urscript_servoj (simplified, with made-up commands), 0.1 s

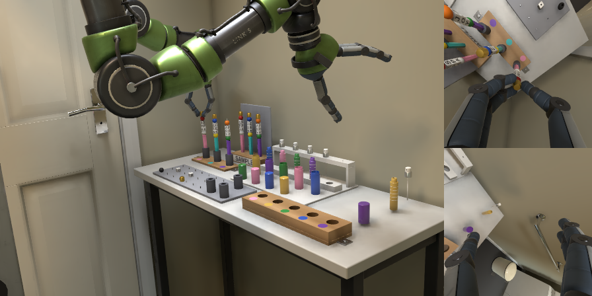R joints 16 2 118 9 -104 13, 578 -348 300, 78 -24 -58, 47 -39 79, 126, tips 0 -75 146, 12 74 147, -12 74 147. L joints 9 44 39 -33 -105 -58, 650 365 170, 0 0 -100, -68 73 0, 5, tips 0 13 146, 12 -11 147, -12 -8 147. Torso joints 779. Base. Camera -174 -952 416, 55 80 -24, 81 -58 -7
right: servoj([0.2824, 0.0372, 2.0548, 0.1567, -1.8117, 0.2337])
right: rq_move(0)
right: set_thumb([0.000, -0.075, 0.146])
right: set_index([0.012, 0.074, 0.147])
right: set_middle([-0.012, 0.074, 0.147])
left: servoj([0.1513, 0.7640, 0.6781, -0.5770, -1.8327, -1.0090])
left: rq_move(245)
left: set_thumb([0.000, 0.013, 0.146])
left: set_index([0.012, -0.011, 0.147])
left: set_middle([-0.012, -0.008, 0.147])
set_torso([0.779])
set_base([0.000, 0.000, 0.0000])

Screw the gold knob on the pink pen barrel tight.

right: servoj([0.2826, 0.0368, 2.0556, 0.1569, -1.8120, 0.2336])
left: servoj([0.1317, 0.6283, 0.9227, -0.6887, -1.6413, -1.4528])
left: rq_move(255)
left: set_thumb([0.000, 0.005, 0.143])
left: set_index([0.012, -0.006, 0.145])
left: set_middle([-0.012, -0.006, 0.145])
set_base([0.000, 0.000, 0.0003])
